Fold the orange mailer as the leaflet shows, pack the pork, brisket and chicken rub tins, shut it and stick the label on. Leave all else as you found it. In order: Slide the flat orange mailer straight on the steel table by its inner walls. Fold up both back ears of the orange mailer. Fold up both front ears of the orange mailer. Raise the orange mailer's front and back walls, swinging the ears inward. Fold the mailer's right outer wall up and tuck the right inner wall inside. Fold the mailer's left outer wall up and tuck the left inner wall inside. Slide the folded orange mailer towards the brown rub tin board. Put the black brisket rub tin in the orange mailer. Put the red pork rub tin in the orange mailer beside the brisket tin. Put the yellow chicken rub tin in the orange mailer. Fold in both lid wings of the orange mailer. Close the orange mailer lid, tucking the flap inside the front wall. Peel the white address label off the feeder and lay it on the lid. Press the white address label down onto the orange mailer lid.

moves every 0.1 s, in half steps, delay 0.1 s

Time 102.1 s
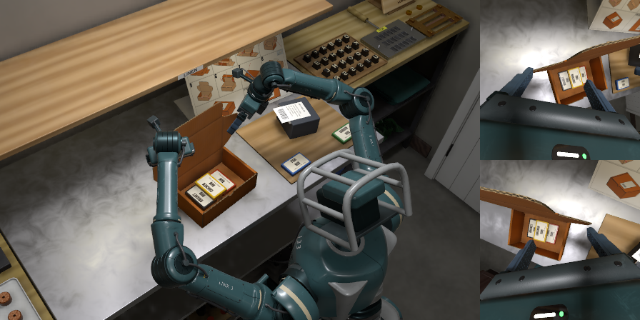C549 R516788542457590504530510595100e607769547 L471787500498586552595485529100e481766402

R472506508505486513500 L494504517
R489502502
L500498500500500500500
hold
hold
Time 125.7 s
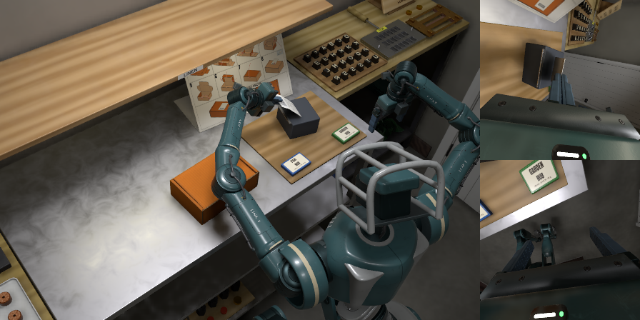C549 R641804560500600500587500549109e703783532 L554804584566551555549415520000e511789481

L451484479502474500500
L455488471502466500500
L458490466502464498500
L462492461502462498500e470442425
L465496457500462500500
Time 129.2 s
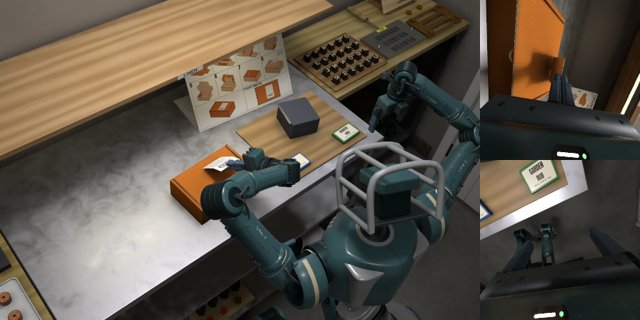C549 R641804559500600500587500549109e703783532 L512807512423545545468412534000e507751438

L504538493
L507574485503500503500
L507572485507502506500
L509548488508502508514
hold
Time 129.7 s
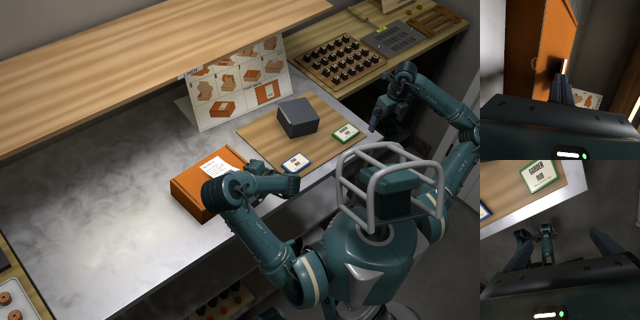C549 R641804560500600500587500549109e703783532 L513818510422542547471410532000e507754445

L503500497
hold
L503498497498500498500
L517490481492500492500
L529480470483498486486e502480464
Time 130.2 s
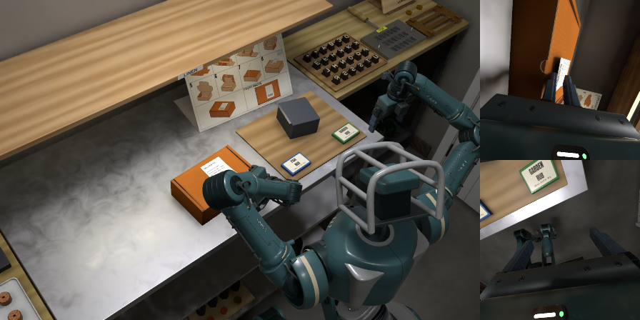C549 R641804560500600500587500549109e703783532 L514820509422539548472409530014e508755447

L519472482478498481500e494486454
L494474507478500479500e481502457
L470494534483500484500
L456518551490500490500
L451530561492500492500
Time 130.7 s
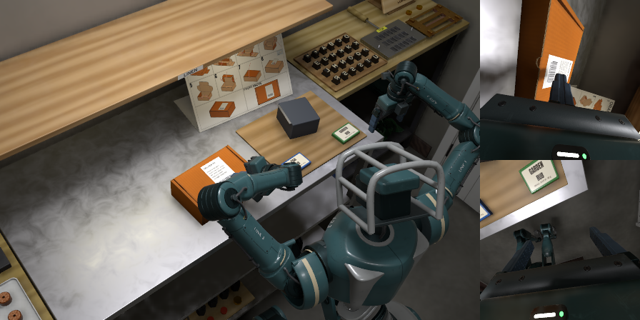C549 R641804559500600500587500549109e703783532 L515816508429559539458421545000e505754439

L454530557493502494500
L472530535497502497500
L491528512
L500518500500500500500
hold
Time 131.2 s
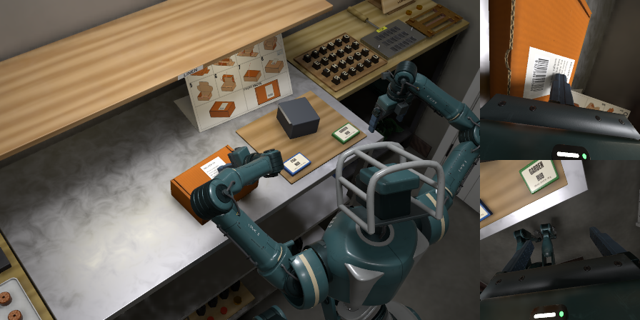C549 R641804559500600500587500549109e703783532 L506822520432564536455425549000e501760445

L500504498
L497492503e505492495
L475488527
L454494549
L465512537
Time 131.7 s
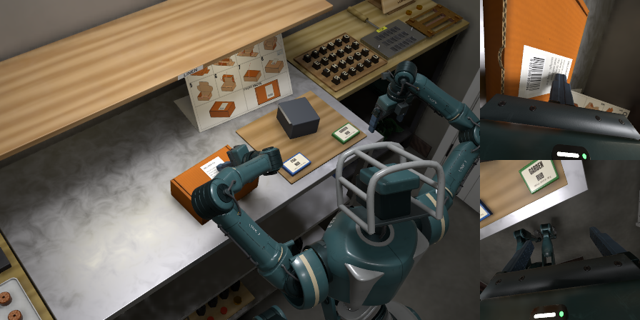C549 R641804559500600500587500549109e703783532 L503821522432565536455426549000e501760445

L489520514e491518512
L502518500e486520507
L500516500e487518505
L500504500e494508499
L505492495
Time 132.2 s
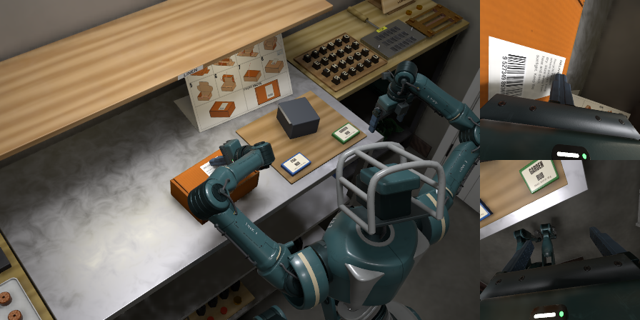C549 R641804559500600500587500549109e703783532 L499822527432564536455425548000e499764447

L527492471
L551496446
L560498436
L557504439
L535514463
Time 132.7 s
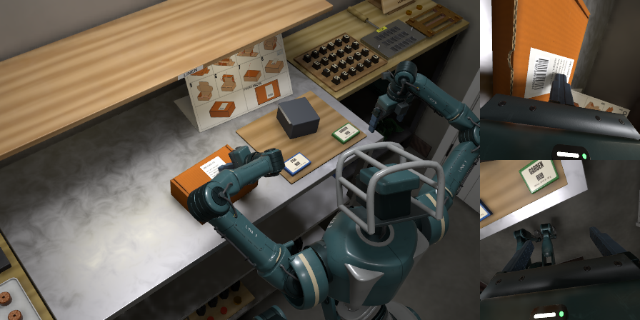C549 R641804559500600500587500549109e703783532 L508821517433565536455426549000e499762444

L513524487
L500520498
L500516500
L500502500
L500492500e504492493
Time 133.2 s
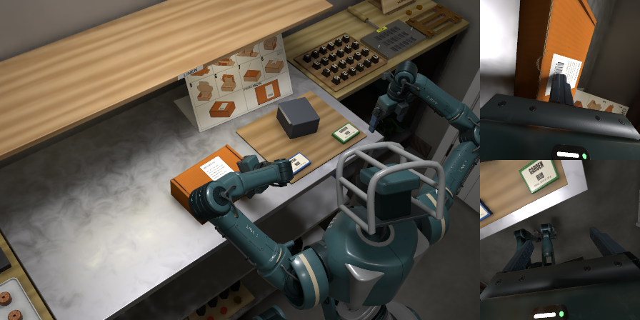C549 R641804559500600500587500549109e703783532 L512823513432563536456424548000e500761444

L500490500
hold
hold
hold
L508456492500500500530
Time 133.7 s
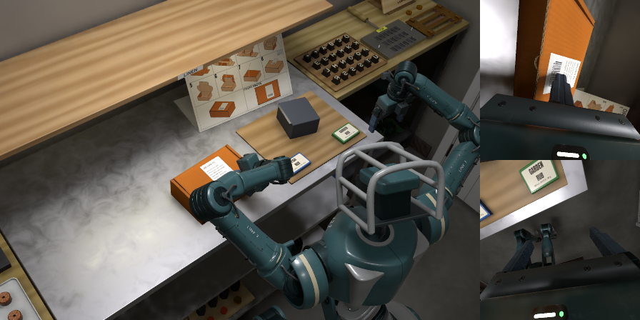C549 R641804560500600500587500549109e703783532 L512821513432565535455426549000e500760443

L516412483500500500540
L516396483500500500540
L511404488500500500540e519470463
L506444493500500500540
L503480497500500500539
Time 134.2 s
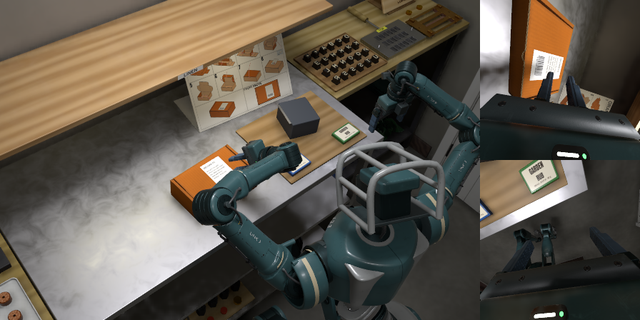C549 R641804560500600500587500549109e703783532 L515801509433565536455426550031e503754435

hold
hold
L500502500
hold
hold
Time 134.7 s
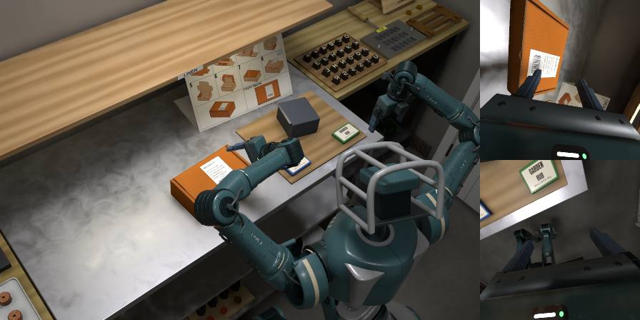C549 R641804559500600500587500549109e703783532 L516799509433565536455426550070e504753434

L500502502
hold
L500502500
hold
hold
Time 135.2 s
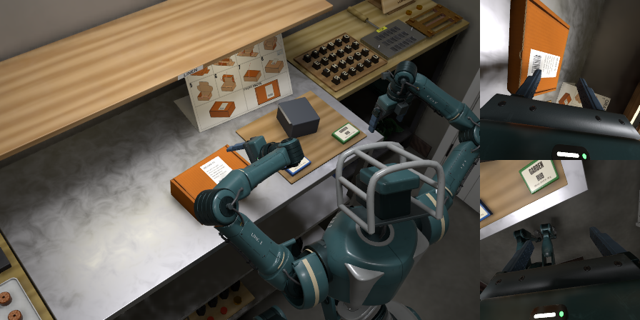C549 R641804560500600500587500549109e703783532 L516799509433565536455426550070e504753434

hold
hold
hold
hold
hold
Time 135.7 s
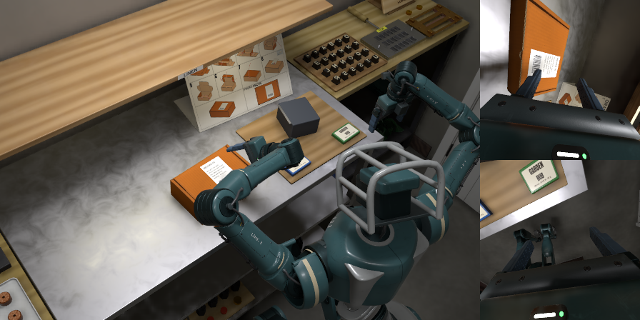C549 R641804560500600500587500549109e703783532 L516799509433565536455426550070e504753434

done
